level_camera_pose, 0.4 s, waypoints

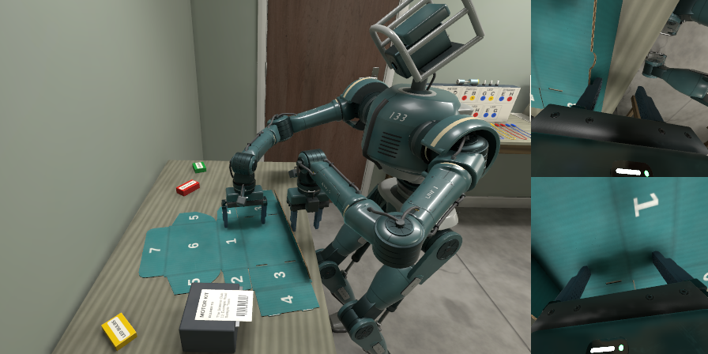R -52 620 808, 0 100 -1, -98 0 -19, 110. L 130 570 729, 0 100 -1, 98 0 21, 60. Base. Camera 635, 1 49 87, 100 -2 0
R487655452500600499402500481110 L533642432500600499598500521060 B500500500

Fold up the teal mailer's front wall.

R488660452501600499402501480110 L525647431500600499598500521060
